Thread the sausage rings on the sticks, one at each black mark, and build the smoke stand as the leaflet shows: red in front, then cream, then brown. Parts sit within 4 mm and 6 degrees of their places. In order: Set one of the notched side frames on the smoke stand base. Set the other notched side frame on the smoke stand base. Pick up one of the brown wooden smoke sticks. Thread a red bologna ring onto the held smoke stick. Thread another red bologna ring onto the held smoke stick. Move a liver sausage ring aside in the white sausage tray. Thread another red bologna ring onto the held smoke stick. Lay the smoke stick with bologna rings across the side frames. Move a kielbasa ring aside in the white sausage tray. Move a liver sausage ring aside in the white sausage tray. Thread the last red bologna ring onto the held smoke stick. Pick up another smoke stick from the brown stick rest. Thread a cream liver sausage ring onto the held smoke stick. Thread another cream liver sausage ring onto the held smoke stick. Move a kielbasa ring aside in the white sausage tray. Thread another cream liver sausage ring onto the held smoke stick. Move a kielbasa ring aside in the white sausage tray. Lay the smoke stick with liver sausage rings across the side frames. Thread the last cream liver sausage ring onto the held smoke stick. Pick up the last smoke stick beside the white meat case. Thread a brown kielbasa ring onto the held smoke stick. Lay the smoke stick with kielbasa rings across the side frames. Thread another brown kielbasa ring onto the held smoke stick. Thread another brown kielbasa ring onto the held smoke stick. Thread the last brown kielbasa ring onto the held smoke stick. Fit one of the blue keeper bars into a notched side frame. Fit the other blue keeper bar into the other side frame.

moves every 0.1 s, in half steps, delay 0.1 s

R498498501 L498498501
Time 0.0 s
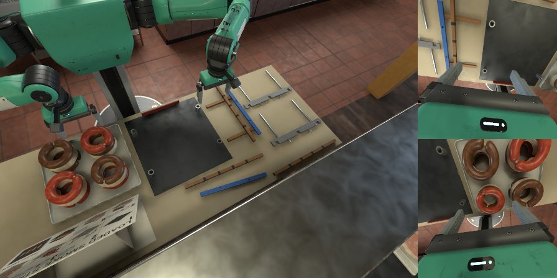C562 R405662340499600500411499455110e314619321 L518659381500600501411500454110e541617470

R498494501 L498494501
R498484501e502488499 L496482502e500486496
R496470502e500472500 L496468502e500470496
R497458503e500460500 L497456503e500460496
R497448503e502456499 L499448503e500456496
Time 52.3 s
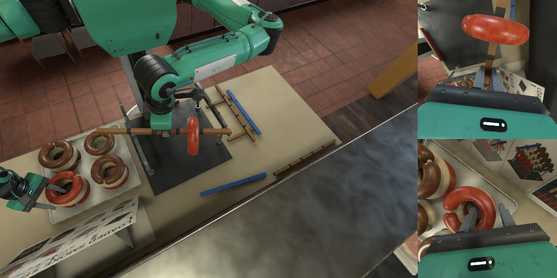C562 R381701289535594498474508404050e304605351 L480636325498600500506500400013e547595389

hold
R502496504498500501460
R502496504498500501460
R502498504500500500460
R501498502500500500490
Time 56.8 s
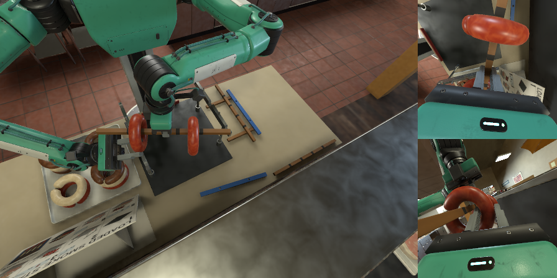C562 R464640316594465503513527405032e327621333 L480636325498600500506500400013e547595389

R540506506
R528508505
R524508504
R515504504
hold
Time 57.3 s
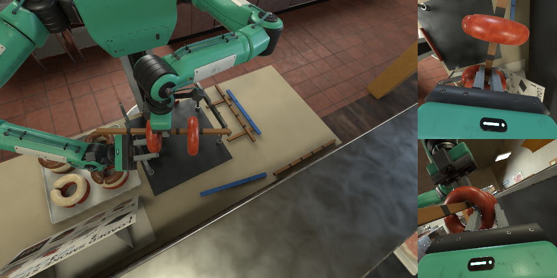C562 R474643316594465503513527405032e336626329 L480636325498600500506500400013e547595389

hold
hold
hold
R502498504500500500522
hold
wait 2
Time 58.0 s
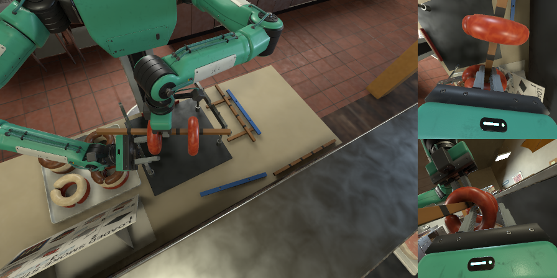C562 R474643316594465503513527405054e336626329 L480637325499600500506500400013e547595389

R497498503
R481502502
R461506502498500501496
R445510499498498505500
R437510496497496512500
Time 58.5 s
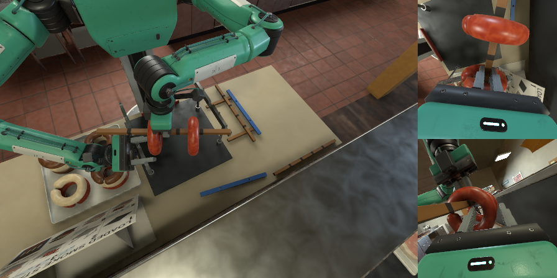C562 R470644316594466503513527405050e333626331 L480637325499600500506500400013e547595389

R438508489493490527500e455438516
R443506480489484543500e461410511
R442506474484482551500
R439506473484482556500
R436504470484482556500e481422515
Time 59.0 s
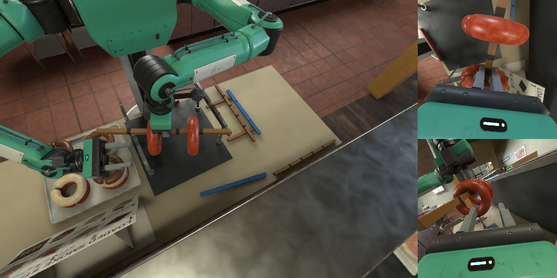C562 R453647311599495515515523404050e320608336 L480637325499600500506500400013e547595389

R435504468486480555500e488438512
R433506469486480557500e498454505
R431506470485480558500e504462500
R429510469483482558500e509476496
R426508468483482558500e514482492
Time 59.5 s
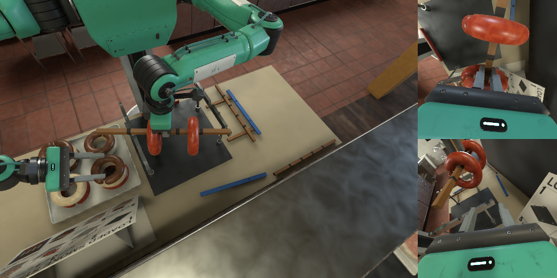C562 R432649301581551529522519404050e316591340 L480637325499600500506500400013e547595389

R423510467483482558500e522478486
R424512469483482558500e524478485
R422518470483482558500
R420526470482482557500e527480483
R415540473479484556500e525494482
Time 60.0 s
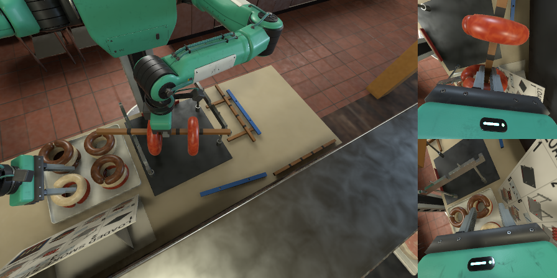C562 R413653292543586528528517405050e319587338 L480637325499600500506500400013e547595389

R415558477478486554500e514512487
R427580489477492541500e500524496
R444600502479496525500
R458606510480498514500e488540503
R468602512484502507500e488548503
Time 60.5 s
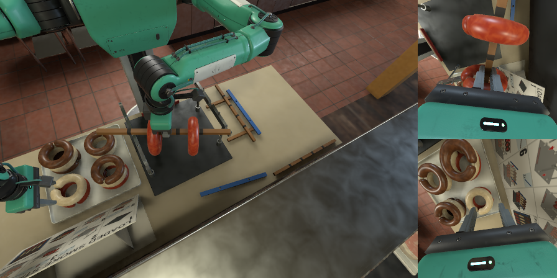C562 R392672287504599512531510405050e319590337 L480637325499600500506500400013e547595389

R479592512489502505500e496536500
R486576508491500504500
R494556505
R498538505497500499500
R500518504
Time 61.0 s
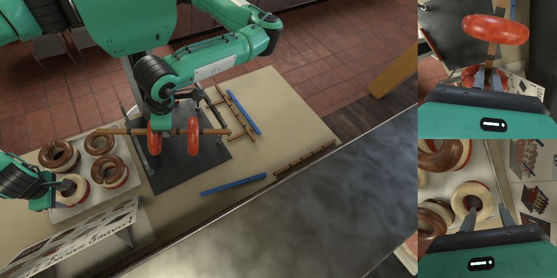C562 R387696289499600502530502405050e318599337 L480637325499600500506500400013e547595389

hold
hold
hold
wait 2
R499512503499500503500
R496526502
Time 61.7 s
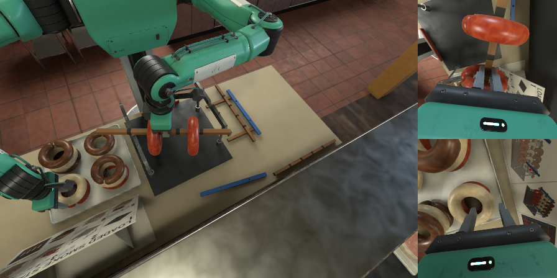C562 R386699289500600501530501405050e319600337 L480637325499600500506500400013e547595389

R496532502
R499532503498502501500e508524494 Le497502497
R500530504
R500524504
R501512502
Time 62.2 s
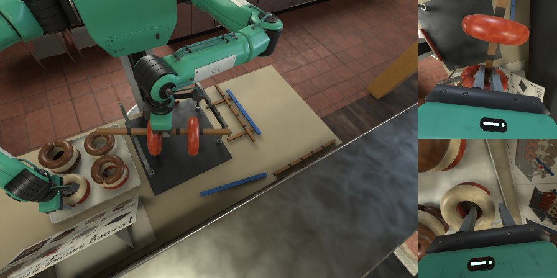C562 R386707289498600501529501404050e320604336 L480636325499600500506500400013e547595389

hold
hold
R500496504500500500460
R499496503500500500460
R501496502500500500460
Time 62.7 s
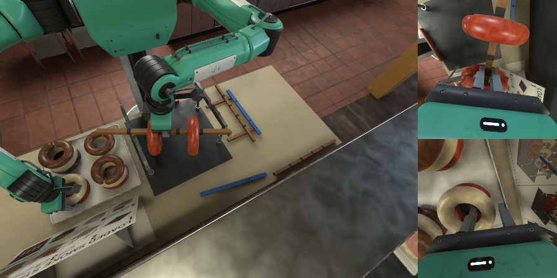C562 R386709289499600501529501404040e321605335 L480637325499600500506500400013e547595389

hold
hold
hold
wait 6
R500474504
R502450508
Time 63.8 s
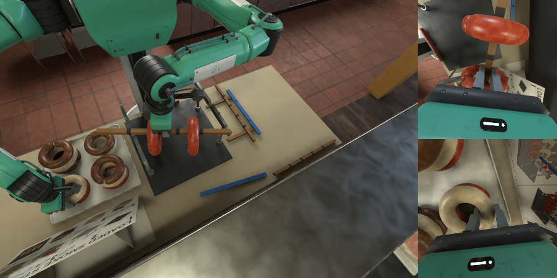C562 R386709289499600501529501404031e321605335 L480637325499600500506500400013e547595389

R506424522506498504500
R513410543510498507500
R523424575
R533450606e484486514 Le497500499
R540470620
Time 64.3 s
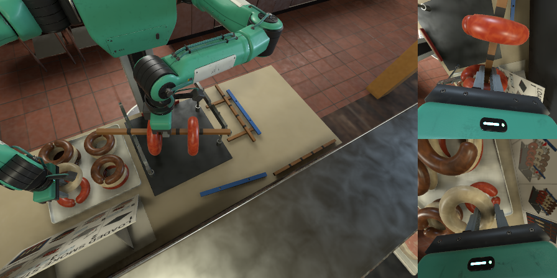C562 R389690301496600504530505405031e314600341 L480637325499600500506500400013e547595389

R541482624499500498500
R541488622498500496500
R539494619498500495500
R534508599498500496500e516506486
R525524574499500498500e519508480
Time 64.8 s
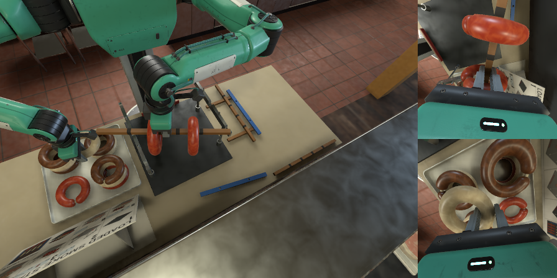C562 R398687329498600501530502405031e312600342 L480637325499600500506500400013e547595389

R516534543499500498500e516516482
R505534520e509524491 Le497502497
R500520509e505518496 Le497490499
hold
R502496504
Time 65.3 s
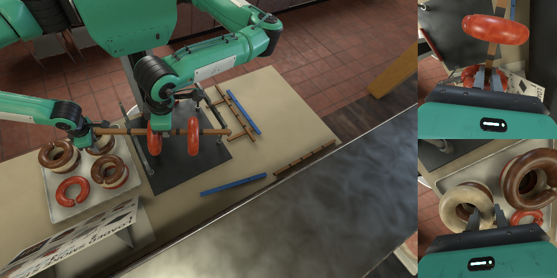C562 R402695340500600500530500405031e315605340 L479637325499600500506500400013e547594389

hold
hold
hold
R501498502
hold
hold
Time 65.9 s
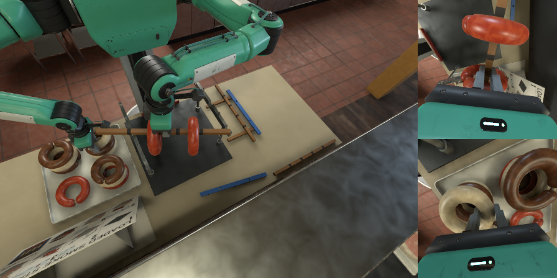C562 R402695340500600500530500405031e315605340 L480637325499600500506500400013e547594389

hold
R499506503503500501500
R498516501
R498518501
R499514503501498502500
R499510503
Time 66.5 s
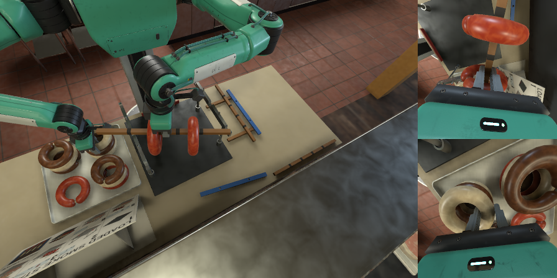C562 R402699340499600501530501405031e316606339 L480637325499600500506500400013e547594389

R502508504
R502504504
hold
hold
R499500503500500500519
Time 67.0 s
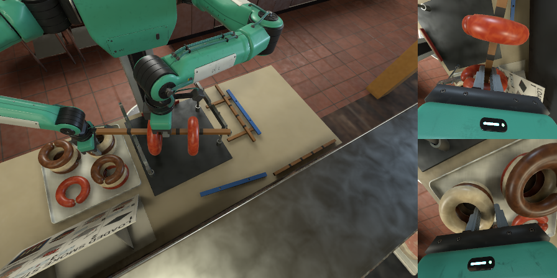C562 R402701340499600501531502405031e317607338 L480636325499600500506500400013e547594389

hold
hold
hold
R502486504
R502466504
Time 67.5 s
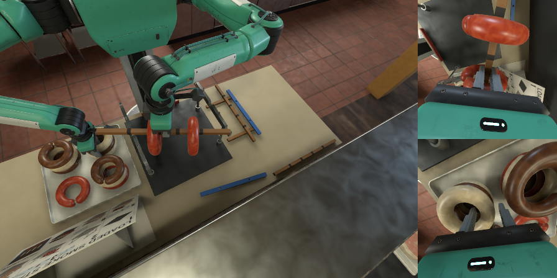C562 R401701340499600502530502405050e317607338 L480637325499600500506500400013e547594389

R493456490500506496500
R480458465501514493500
R464474440501524488500
R449496418502532481500
R440510402503536479500
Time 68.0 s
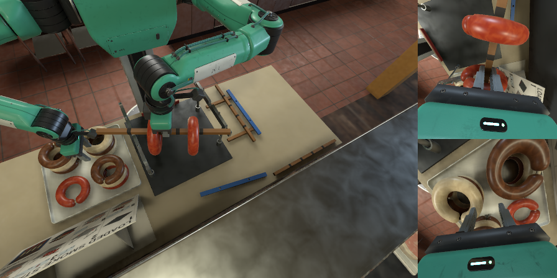C562 R396693330506600502518501402050e308604346 L480636326499600500506500400013e547594389

R437514397502538479500
R439514396502538479500
R439514396503540477500
R447520403502536479500e499498498
R461530419500530485500e514502483
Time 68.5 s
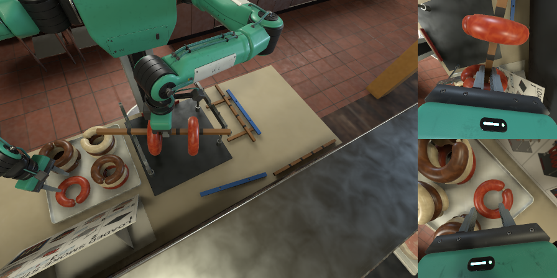C562 R379698300528596500482505402050e299605357 L480637325499600500506500400013e547594389

R480536441499522489500e519504474
R496538471499512494500
R505524491
R503510503
R502500504
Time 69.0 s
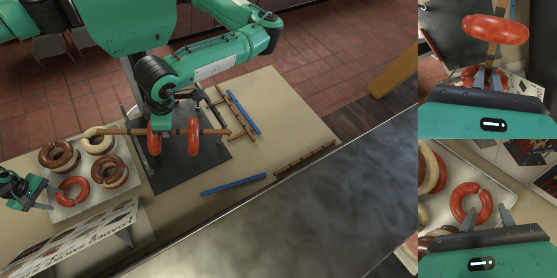C562 R376706289534594496469507405050e303606352 L480637325499600500506500400013e547594389

hold
hold
hold
R508512503502498499500
R514526502502496499500
R518530501
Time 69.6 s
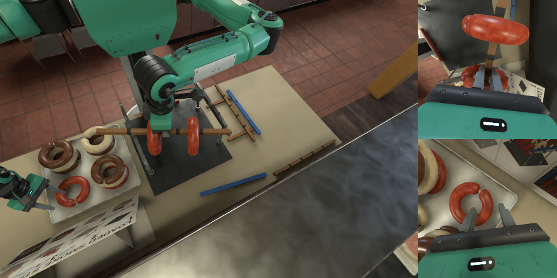C562 R377709289534594497470508405050e305607350 L480636326499600500506500400013e547594389

R516528501
R512528503
R510522502
R508512503
hold
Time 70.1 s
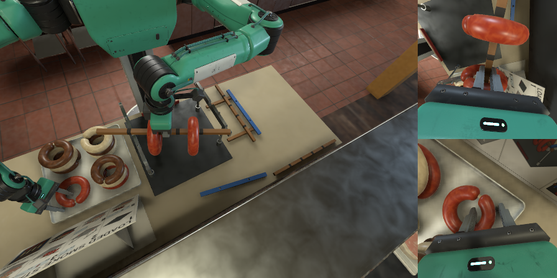C562 R380717289535594498471508405050e309610346 L480637325499600500506500400013e547594389

hold
R499496503499500498460
R499496503499498498460
R501496502500500500462
R501496502
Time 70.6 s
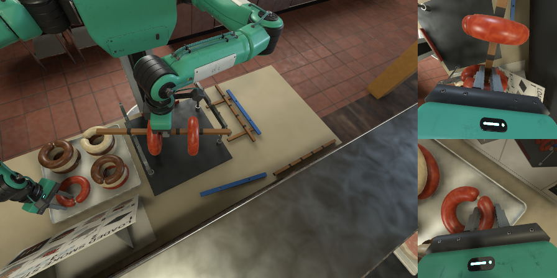C562 R380717289535594498471508405034e308610346 L480636325499600500506500400013e547594389

hold
hold
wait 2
R500494504
hold
hold
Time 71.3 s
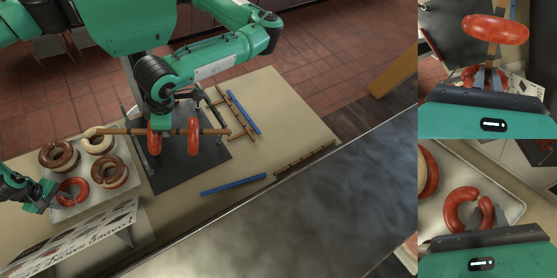C562 R380717289535594497471508405032e308610346 L480637325499600500506500400013e547594389

hold
R503474503
R506448504500500496500
R516420510500498487500
R528400518502498475500
R547384525501498458500
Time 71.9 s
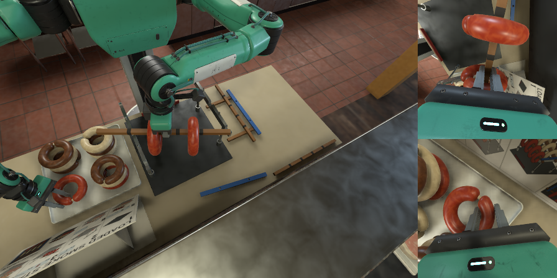C562 R382707290539592497472509405032e305607350 L480637325499600500506500400013e547594389

R563380533501498445500
R569380535500498438500
R569384535500496436500
R569392536500496434500
R569400536500496434500
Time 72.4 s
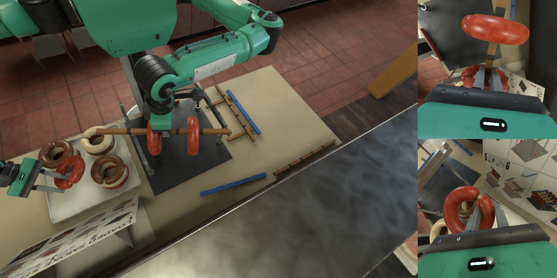C562 R398676297578563499481522404032e296606362 L480636325499600500506500400013e547594389

R564410534500498434500
R562416535500498434500
R560422534499498435500
R557428533500498436500
R552438531499498441500e534520454
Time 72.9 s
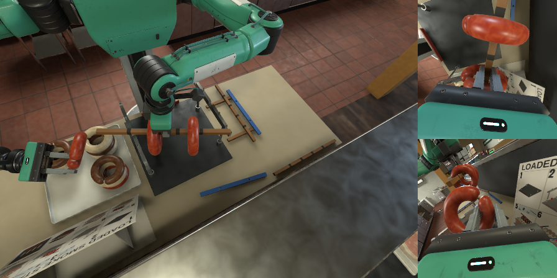C562 R415652307600507502500529404032e296607361 L480637325499600500506500400013e547594389

R544446528500498447500
R532458523500498461500
R521474517502500475500
R511484510500500487500
hold
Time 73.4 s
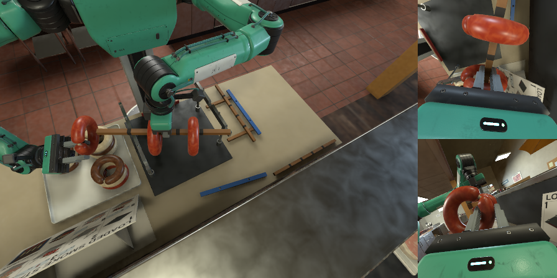C562 R425640312594465503513527404032e303612352 L480637325499600500506500400013e547594389

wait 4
R502498504
hold
hold
hold
R519496507503500501500
R542494509503500503500
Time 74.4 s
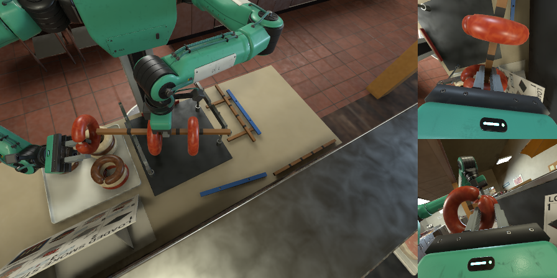C562 R426640313593463503513526404032e304613352 L480637325499600500506500400013e547594389

R566496509
R581498509
R586500509
R581502509501500502500e554524455
R565504508e549518462
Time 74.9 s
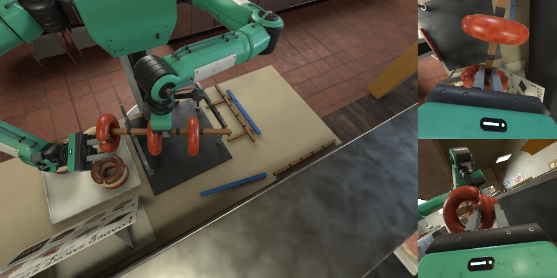C562 R445640315593464503513528405032e316619341 L480637325499600500506500400013e547594389

R546506505
R533508505
R525510506
R514506507
hold
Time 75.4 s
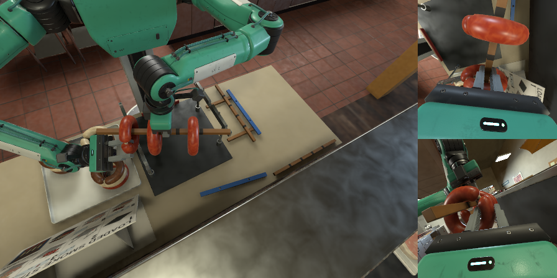C562 R456643315594465503513528405032e322622337 L480636325499600500506500400013e547594389

hold
R502496504500500500522
hold
R501498502
hold
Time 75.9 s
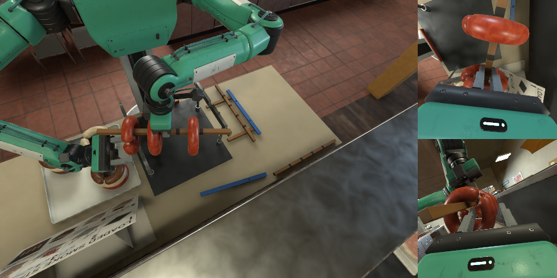C562 R456643315594465503513528405054e322623337 L480637325499600500506500400013e547594389

R497500503
R480502505
R462506504498500501496
R447512504496498506500
R444520508491494513500
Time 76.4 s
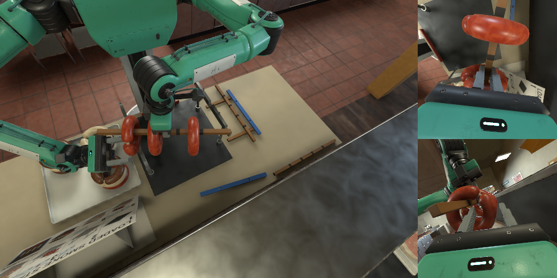C562 R452644315594465503513528405051e319622339 L480637325499600500506500400013e547594389

R456526514484488527500
R471530518477484541500 L502494504500502500500
R476534520473480547500 L502494504500514500500
R474538521472480550500e487450506 L502492504498530501500
R473538519471480551500e494448501 L502492504498548501500
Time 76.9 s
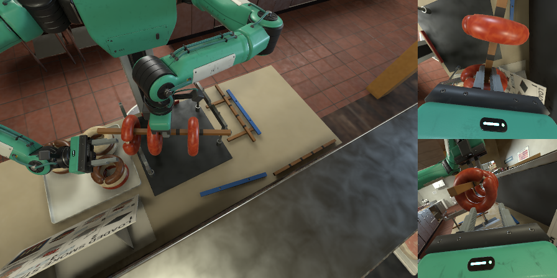C562 R441652318598494518518516403050e311612344 L480637325500600501501501400013e547594389

R471536518471480551500e499450498 L502492505500564500500e497500499
R469538519471480551500 L502494505500578500500e497508497
R468538517471480551500e505464496 L502492504500584500500
R465538516471480553500e505480496 L502492504500586500500
R464538517471480553500e511484491 L502494504500588500500
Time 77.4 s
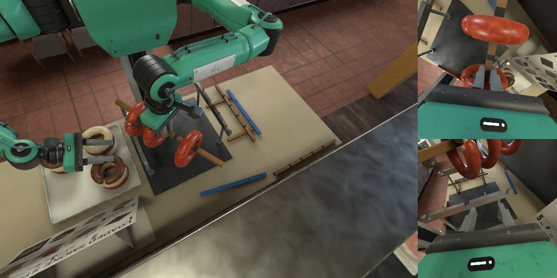C562 R432663322584545529532501405050e309600345 L480636326500600500441500419013e547595389

R465536514471480553500e517486484 L500494504500588500500
R464534512471480553500e522484481 L502492504500588500500
R461536511471480551500e527486477 L502492504500588500500
R460532509471480551500e530488473 L502494505500588500500
R460530509471480553500 L502490504500588500500
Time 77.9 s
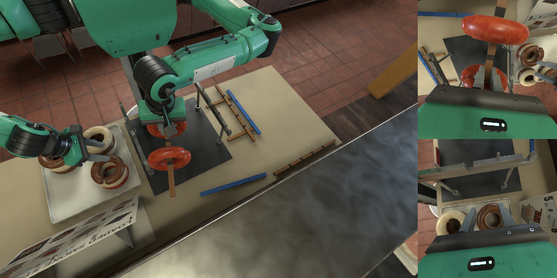C562 R420674325543588522552496415050e314595341 L480636326500600501400500499013e547596389

R460534509471480551500e545486464 L502496505500588500500
R464542508472482546500e548504465 L502494504500588500500
R470550507478486539500 L502492504499588498500
R483546506487492524500 L502490504499588498500e497494499
R492536506494496511500e525518482 L500492504500586500500
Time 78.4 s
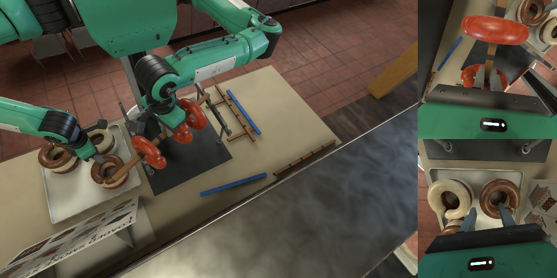C562 R411685326504600504565500424050e323594334 L481636326500600500427500569013e547597389

R495520504 L500492504500578500500
L500492504500566500500
L502492505500548500500
L502494505500532500500
L502494504500516500500
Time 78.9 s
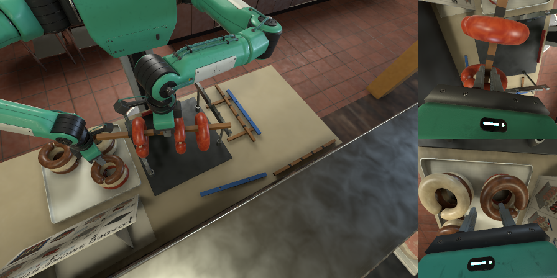C562 R410690326499600501567502425050e325597332 L481636326499600501490499599013e547598389

R502498504
hold
L502494504499500498500
R502500504
R499512503499500498500
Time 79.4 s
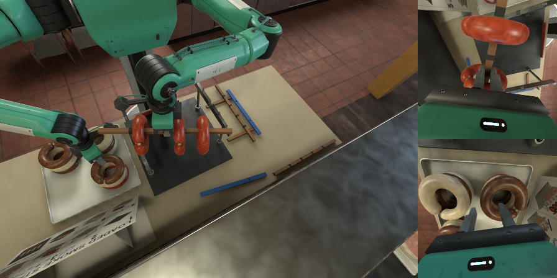C562 R410690326499600501567502425050e325597332 L481636326499600501494499600013e547598389

R495528504
R495534504
R500534504
R500532504
R500526504
